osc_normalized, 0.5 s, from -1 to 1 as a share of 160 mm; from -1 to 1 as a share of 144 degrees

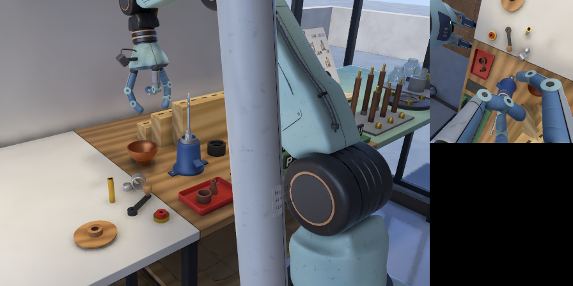R 491 -11 228, -27 3 -96, 95 -15 -28, 53, tips 0 28 101, 32 19 147, -32 19 147. Base. Camera -306 468 552, 69 -59 -42, -64 -77 3

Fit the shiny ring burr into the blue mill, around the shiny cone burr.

[0.087, 0.265, -0.681, 0.035, 0.108, -0.126, 0.25, 0.000, 0.000, 0.000, 0.000, 0.000, 0.000, 0.000, 0.000, 0.000, 0.000, 0.000, 0.000]
